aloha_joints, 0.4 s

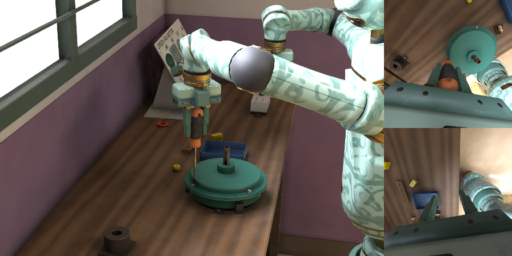R joints 117 75 -91 132 -119 120 -83, 381 -310 191, 0 0 -100, -99 -17 0, 52. L joints 127 26 -109 93 141 -99 37, 532 114 207, 1 2 -100, -82 -57 -2, 32. Torso joints 233. Base. Camera 243 1558 801, 19 -91 -37, -98 -21 1
[2.220, 0.446, -1.895, 1.617, 2.465, -1.733, 0.653, 0.29, 2.049, 1.311, -1.590, 2.304, -2.080, 2.092, -1.447, 0.48, 0.233, 0.000, 0.000, 0.000]

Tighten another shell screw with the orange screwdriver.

[2.365, 0.387, -2.102, 1.612, 2.537, -1.552, 1.495, 0.21, 2.050, 1.312, -1.589, 2.306, -2.080, 2.094, -1.447, 0.48, 0.233, 0.000, 0.000, 0.000]
